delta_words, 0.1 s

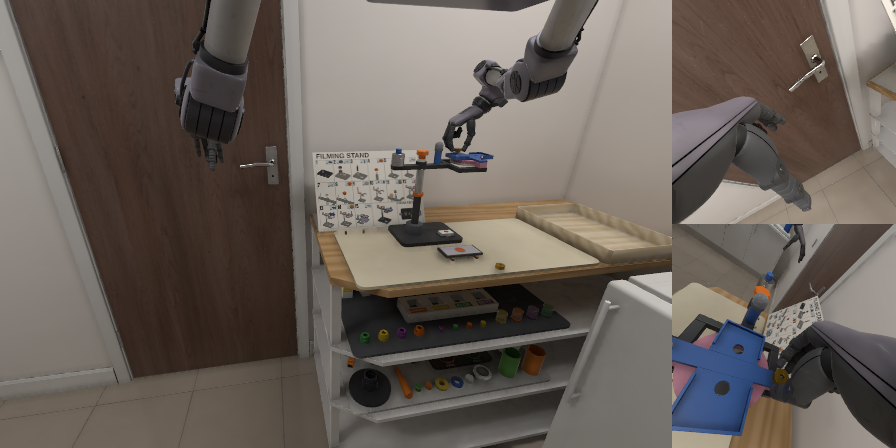R 422 168 1098, 0 100 0, -100 0 7, 24, tips 15 27 125, 22 66 126, 5 65 126, -11 40 66, -27 37 59. L -368 199 957, 0 100 0, 19 0 -98, 96, tips 15 12 123, 26 -105 124, 5 -106 125, -16 -106 122, -40 -102 103. Base. Camera 471, 0 38 92, 100 -1 0

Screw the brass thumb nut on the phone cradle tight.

R right 0 close 7t500501500i499493500m500494500r500500500l500500500 L right 0 B500500500
